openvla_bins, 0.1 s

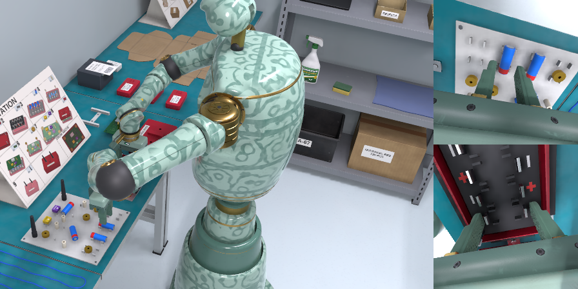R -304 67 1836, -9 79 61, -95 -25 18, 70. L -338 218 1592, -10 78 61, -27 57 -77, 28. Base. Camera 1226, 10 -79 -61

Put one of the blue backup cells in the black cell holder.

128 126 126 128 128 128 162 128 131 130 128 129 129 66 128 128 128
